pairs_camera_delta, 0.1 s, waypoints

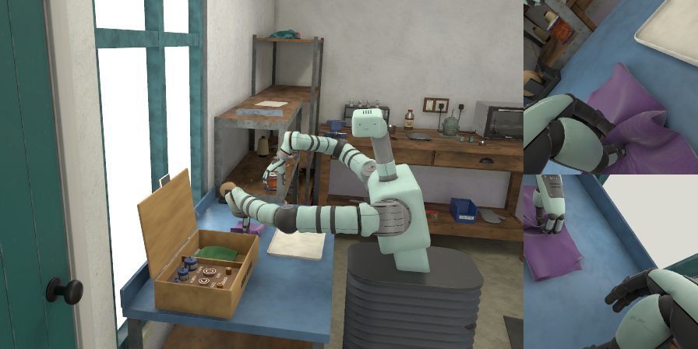R 61 41 1976, 15 95 29, -99 15 0, 52, tips 13 7 104, 18 72 105, 4 72 105. L -66 234 1832, -3 96 28, -17 27 -95, 0, tips 13 -37 102, 17 -48 104, 3 -47 104. Base. Camera 758, 3 -96 -28

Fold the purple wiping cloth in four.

R: position x=+0 y=+0 z=+0 rotation rx=-0.2 ry=+0.5 rz=+0.5 grip=-1 thumb thumb_x=+0 thumb_y=+0 thumb_z=+0 index index_x=+0 index_y=-1 index_z=+0 middle middle_x=+0 middle_y=+0 middle_z=+0 | L: position x=+0 y=-25 z=-8 rotation rx=-0.1 ry=-0.2 rz=+0.1 thumb thumb_x=+2 thumb_y=-18 thumb_z=-9 index index_x=-1 index_y=+14 index_z=-6 middle middle_x=+1 middle_y=+4 middle_z=-2 | base forward=+0 left=-1 turn_left=+0.0
